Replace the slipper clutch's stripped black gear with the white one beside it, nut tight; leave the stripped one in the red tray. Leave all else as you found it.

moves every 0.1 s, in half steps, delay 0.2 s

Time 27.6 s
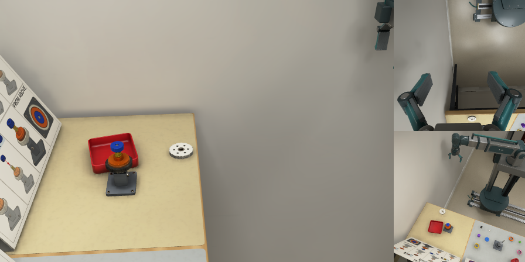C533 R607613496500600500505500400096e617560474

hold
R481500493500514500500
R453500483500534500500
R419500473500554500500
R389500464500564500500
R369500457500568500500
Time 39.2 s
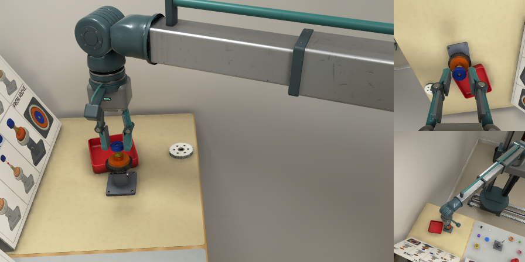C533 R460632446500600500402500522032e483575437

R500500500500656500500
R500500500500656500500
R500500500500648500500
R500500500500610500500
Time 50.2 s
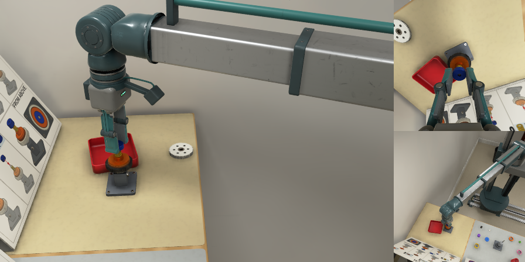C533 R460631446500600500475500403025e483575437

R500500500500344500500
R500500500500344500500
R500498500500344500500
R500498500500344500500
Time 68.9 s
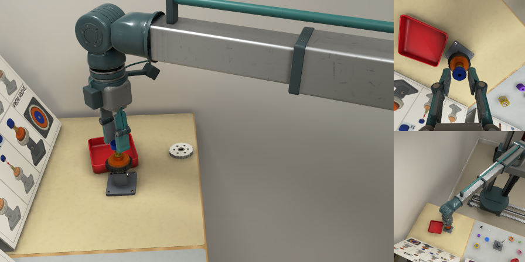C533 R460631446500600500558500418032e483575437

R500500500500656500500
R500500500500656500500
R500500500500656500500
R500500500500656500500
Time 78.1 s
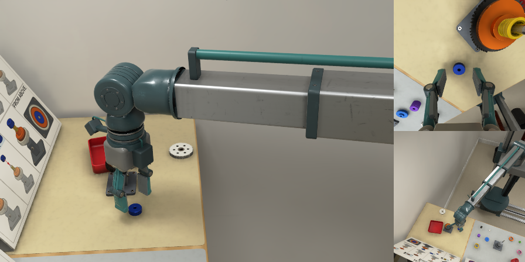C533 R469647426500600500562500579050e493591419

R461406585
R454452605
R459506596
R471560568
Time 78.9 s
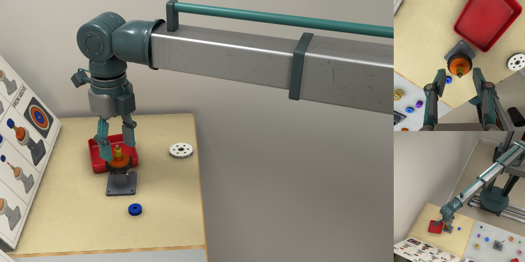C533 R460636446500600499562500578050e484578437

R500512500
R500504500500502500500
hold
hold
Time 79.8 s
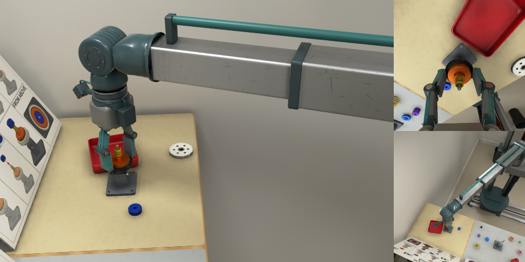C533 R460641446500600500563500578050e483584437

hold
hold
hold
R500504500500500500490
hold
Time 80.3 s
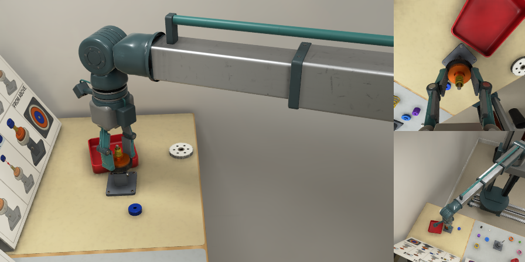C533 R460641446500600500563500578043e483583437

hold
R500484500
R500466500
R500446500
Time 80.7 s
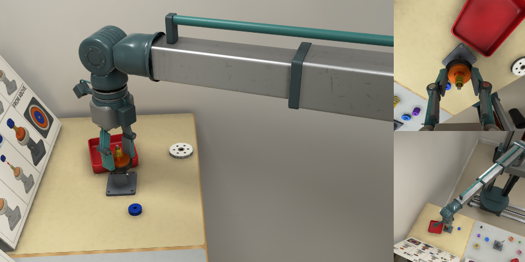C533 R460641446500600500563500578043e483583437

R500436500
R500436500
R502438500
R519446495
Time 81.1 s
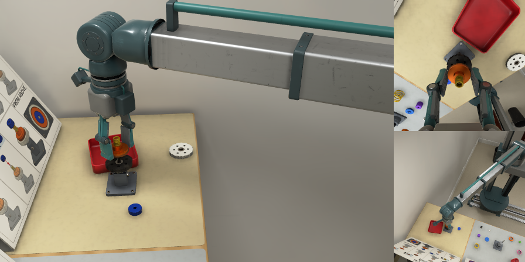C533 R460633446500600500563500578043e483578437

R543460491
R572486484
R594510479
R596546478
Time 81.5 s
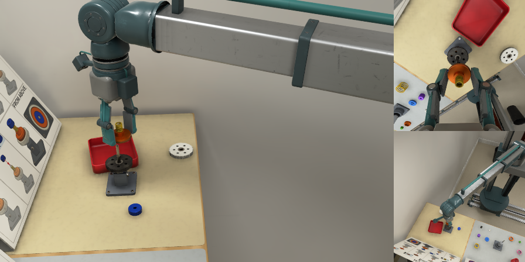C533 R464625445500600500563500578043e485570437

R586576482
R563602488
R543616491
R525616494
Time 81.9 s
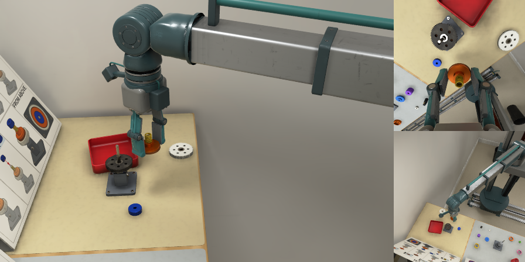C533 R478632442500600500563500578043e499574433

R515608495
R508586499
R504560499
R502534500
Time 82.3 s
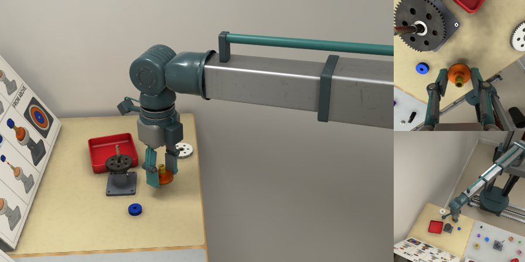C533 R482650441500600500563500578043e505590432

hold
hold
hold
hold
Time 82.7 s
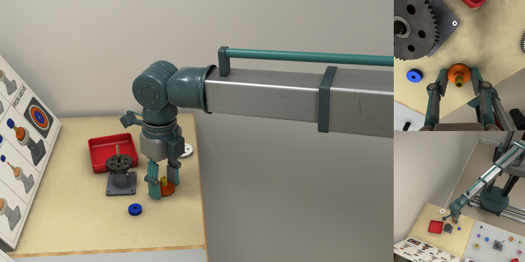C533 R482656441500600500563500578043e505596432

hold
R500502500500500500524
hold
hold
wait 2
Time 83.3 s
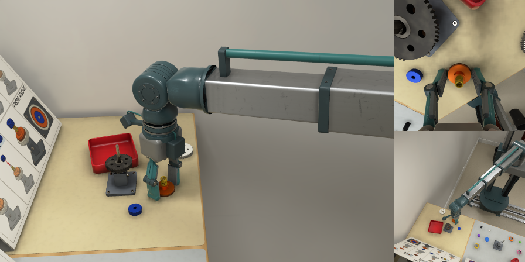C533 R482656441500600500563500578054e505596432

hold
R500484500500504500500
R498458500500514500500
R494426501500526500500
R488398502500538500500
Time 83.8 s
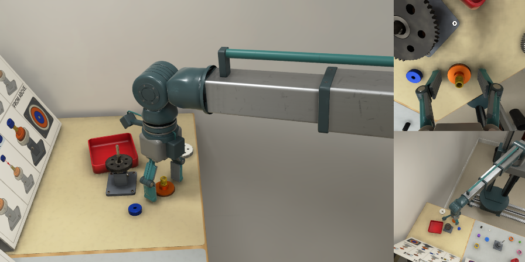C533 R482656441500600500563500578067e505596432

R476382504500546500500
R459378509500552500500
R434394515500554500500
R408420521500554500500
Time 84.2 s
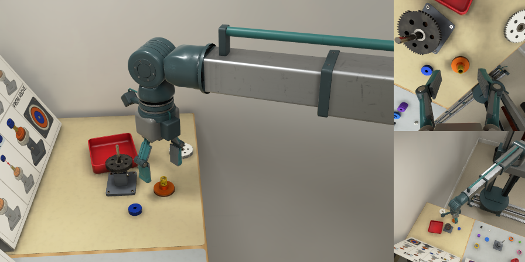C533 R481642442500600500575500566067e504585432

R398464523500554500500
R406508519500554500500
R430548516500546500500
R459578509500530500500
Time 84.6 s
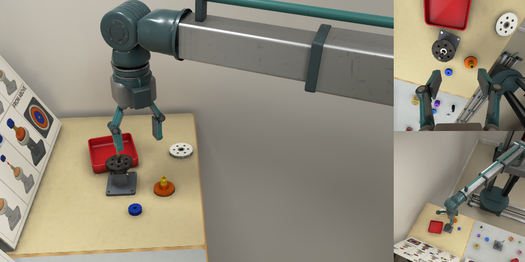C533 R469628444500600500591500541067e492572435

R482582503
R494568501
R498544500
R500522500
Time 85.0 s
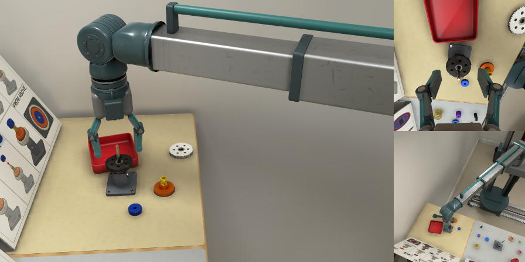C533 R460637446500600500597500522067e483580437

hold
hold
hold
R500502500500500500460
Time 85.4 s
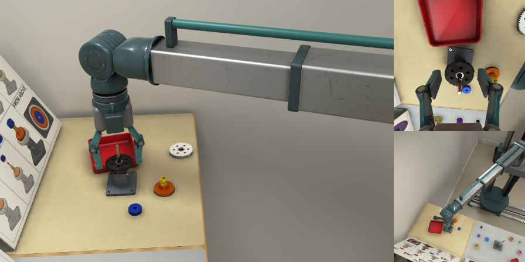C533 R460643446500600500598500522067e483585437

R500500500500500500460
R500500500500500500460
hold
R500500500500500500460
R500500500500500500490
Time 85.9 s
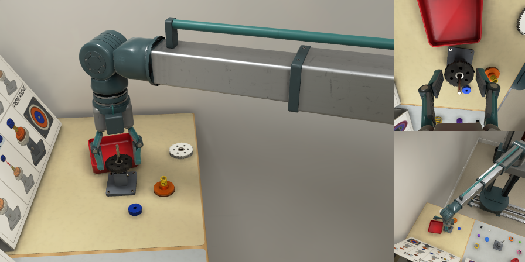C533 R460643446500600500598500522055e483585437

R500496500500500500490
R500478500500500500490
R500458500
R500438500
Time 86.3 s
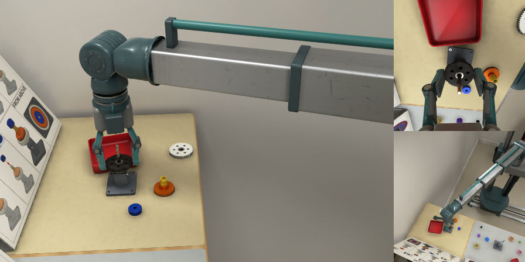C533 R460643446500600500598500522053e483585437

R500428500
R500426500500504500500
R497430507500508500500
R489444532500524500500
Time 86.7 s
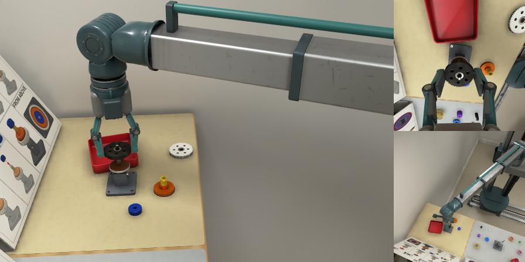C533 R460633446500600500598500522053e483578437

R478464566500538500500
R468494599500552500500
R461522618500558500500
R463562609500560500500
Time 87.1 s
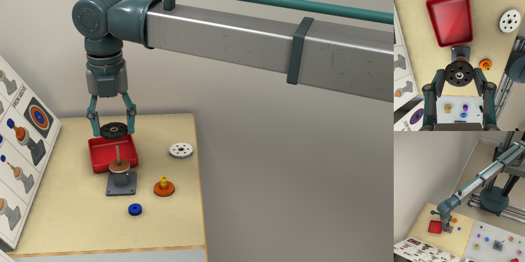C533 R458625451500600500600500509053e482570440

R469592592500560500500
R480608562500560500500
R488602536500556500500
R495572517500542500500
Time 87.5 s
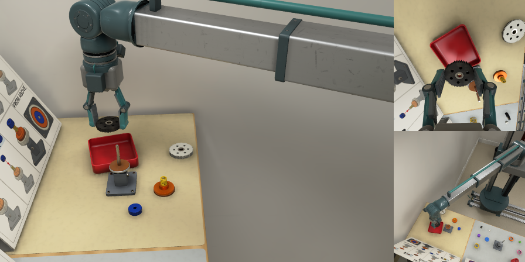C533 R453634468500600500597500477053e476576456

R499540506
hold
hold
hold
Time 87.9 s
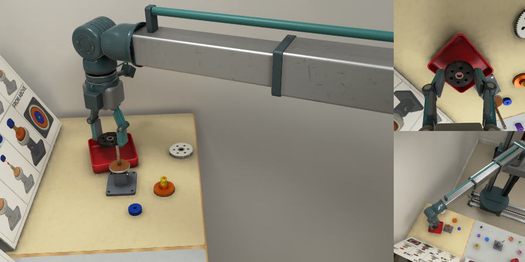C533 R452645471500600500590500457053e474587460

hold
R501522496
R503542493
R503554493
R501548496
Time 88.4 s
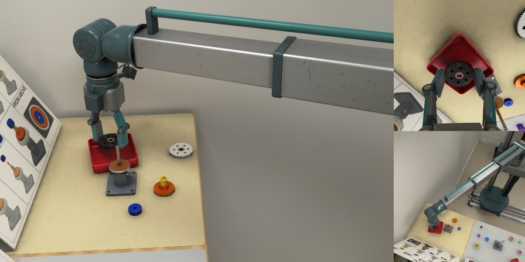C533 R452647471500600500590500456053e474588460

R502532500
R500518500
hold
hold
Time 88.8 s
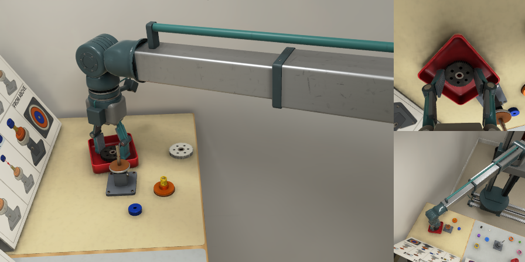C533 R452654470500600500590500456053e474595460

hold
R500500500500500500510
R500500500500500500507
hold
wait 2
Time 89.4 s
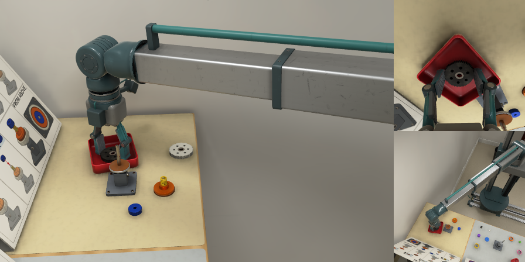C533 R452655470500600500590500456053e474596460

hold
R500490500
R500470500
R502450500500498500500
R504434499500494500500
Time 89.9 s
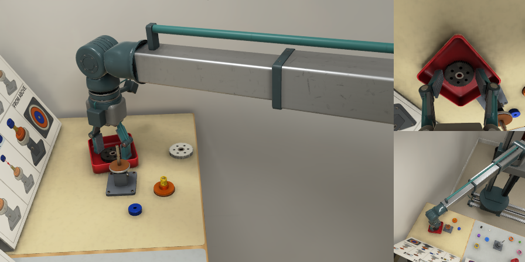C533 R452654470500600500590500456060e474596460

R521432503500488500500
R548436506500478500500
R583450511500470500500
R610470514500466500500
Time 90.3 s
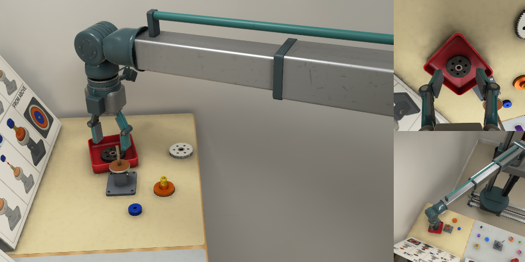C533 R453646470500600500591500458060e475588460

R626490516500464500500
R632502517500464500500
R628514515500464500500
R620528515500464500500
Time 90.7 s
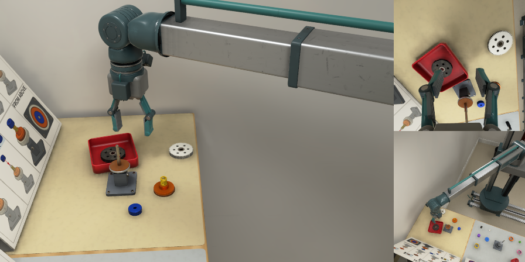C533 R467640472500600500597500474060e489582461

R595542513500468500500
R562554508500476500500
R531550505
hold
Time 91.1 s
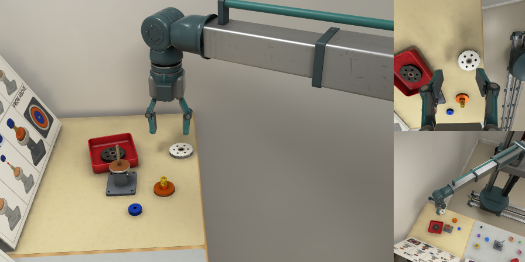C533 R486643475500600500600500493060e508585462

R502516500
hold
hold
hold
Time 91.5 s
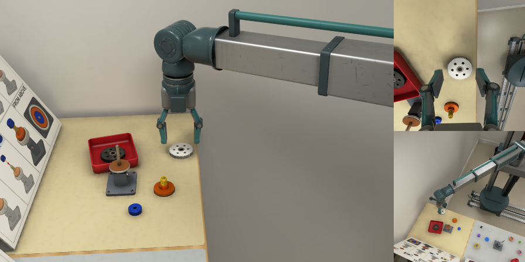C533 R490649475500600500600500499060e511591462

R500500500
R500508500500498500507
R502524498
R501536496
R501538496
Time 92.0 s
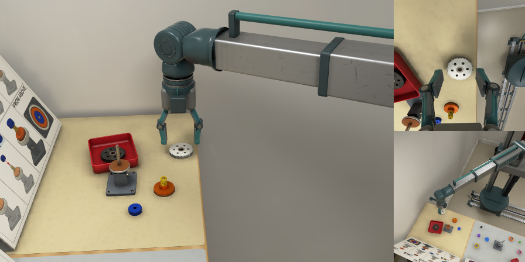C533 R490650475500600500600500499061e511591462

R500528498
hold
hold
hold
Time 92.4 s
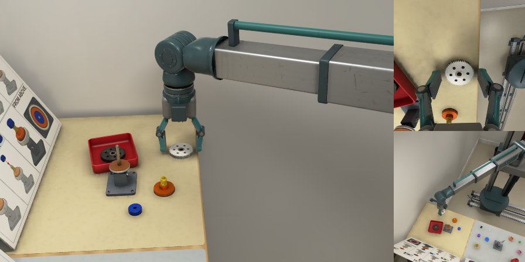C533 R490655475500600500600500500067e511596462

hold
R500500500500500500460
R500500500500500500460
R500500500500500500460
hold
R500500500500500500460
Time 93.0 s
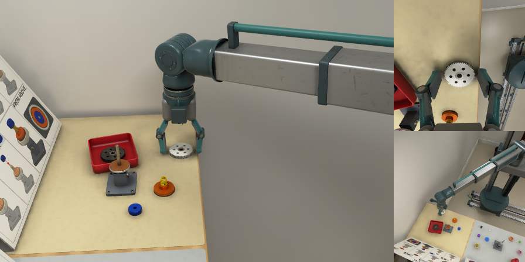C533 R490656475500600500600500500067e511596462

R500500500500500500460
R500496498500500500490
R500472498500496500490
R497440496500490500490
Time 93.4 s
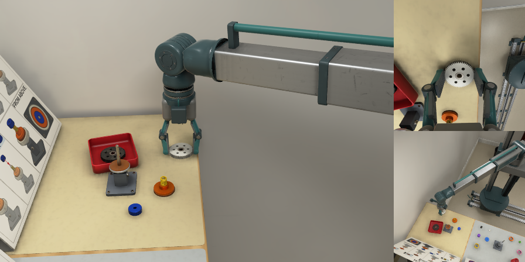C533 R490656475500600500600500500054e511596462

R488406488500482500500
R476386478500476500500
R457386458500472500500
R438396441500472500500
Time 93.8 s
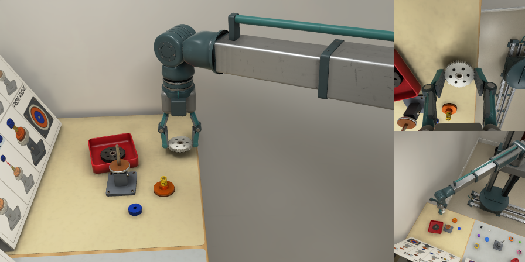C533 R490649474500600500600500504054e511590461

R421420426500470500500
R409442414500470500500
R402464407500470500500
R399482405500470500500
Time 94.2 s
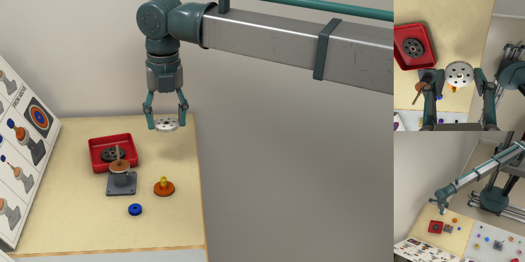C533 R482632466500600500598500519054e504576454

R409496414500470500500
R423504427500472500500
R449506452500480500500
hold
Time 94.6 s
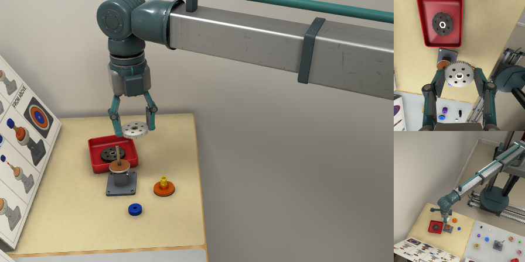C533 R466628452500600500594500535054e489572442

hold
hold
hold
R500506500
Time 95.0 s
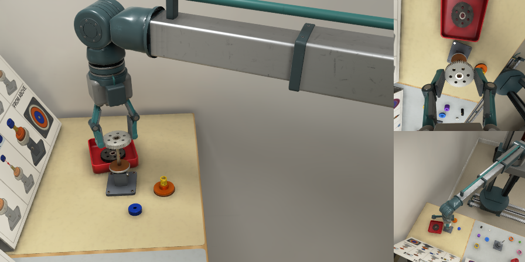C533 R460628446500600501590500543054e483572437

R500514500
R500518500
R500522500
R500526500
R500534500
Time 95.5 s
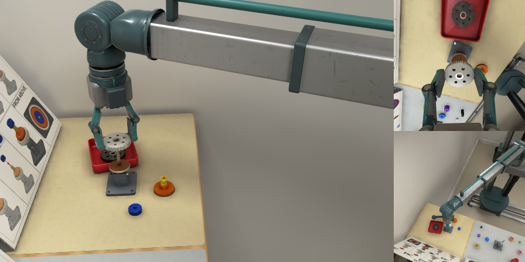C533 R460630446500600500590500543054e483574437

R500540500
R500544500
R500544500
R500544500
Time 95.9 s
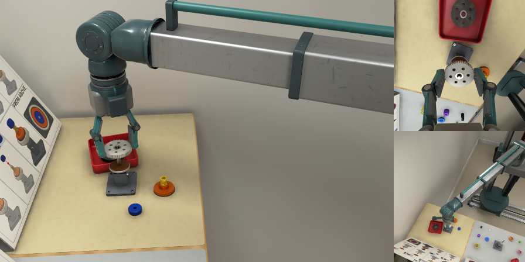C533 R460635446500600500590500543054e483578437

R500534500
R500522500
R500512500
hold
